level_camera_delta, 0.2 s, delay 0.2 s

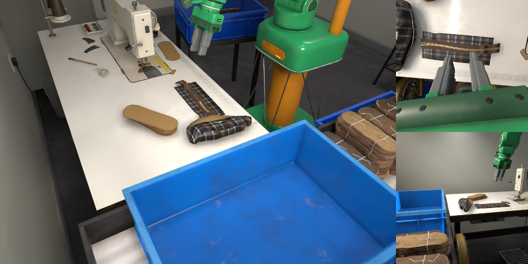R 3 449 925, -26 94 -21, -67 -2 74, 27. Camera 1391, 0 66 75, 100 0 0

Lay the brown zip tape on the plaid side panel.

R504489497498499498500
